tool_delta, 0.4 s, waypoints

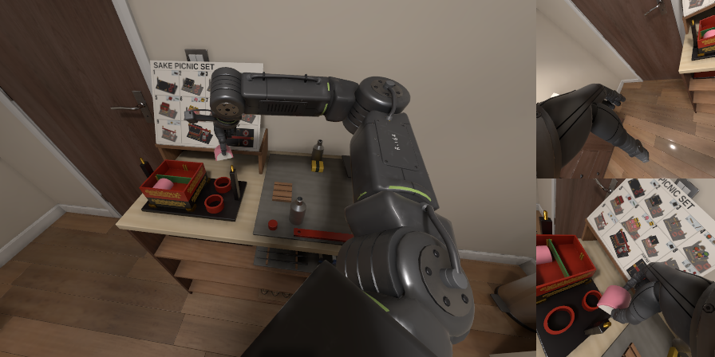R -135 291 452, -8 100 -4, -31 1 95, 22, tips 13 15 105, 13 63 106, 5 38 53, -8 36 47, -18 35 42. L -506 168 -36, 0 100 0, 67 0 -74, 81, tips 13 10 103, 18 -89 104, 3 -90 105, -11 -90 102, -24 -88 86. Base. Head -42 43. Camera 1331, 0 68 73, 100 0 0

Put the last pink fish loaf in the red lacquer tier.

R639514561495500547485t500509499i501491499m500500500r500499500l500500500 L499500501500500500500 B500500500 E501500
